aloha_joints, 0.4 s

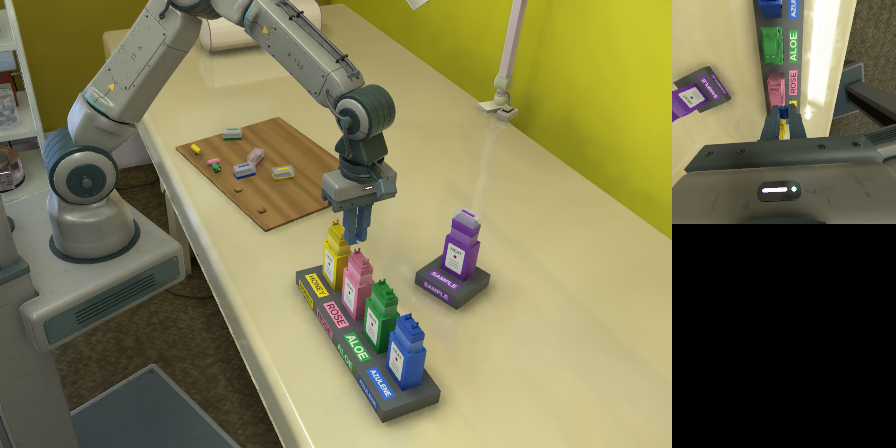R joints 19 34 -58 98 32 66 21, 308 -437 209, 0 0 -100, -95 30 0, 12. Torso joints 514. Base. Camera -377 -1025 886, 59 55 -59, 70 -71 4
[0.334, 0.601, -1.013, 1.710, 0.550, 1.147, 0.369, 0.11, 0.514, 0.000, 0.000, 0.000]

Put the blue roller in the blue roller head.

[0.640, 0.765, -0.926, 1.376, 0.617, 1.296, 0.318, 0.07, 0.514, 0.000, 0.000, 0.000]
